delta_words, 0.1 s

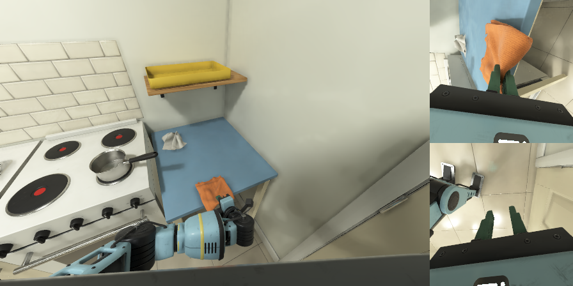R 289 881 30, 0 100 0, 83 0 55, 32. L 19 620 333, -35 54 77, 21 84 -49, 7. Base. Head -3 40. Camera 1451, 0 65 76, 100 0 0

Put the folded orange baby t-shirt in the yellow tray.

L left 1 up 11 away 4 tipnear 5 tipright 2 close 3 B500500500
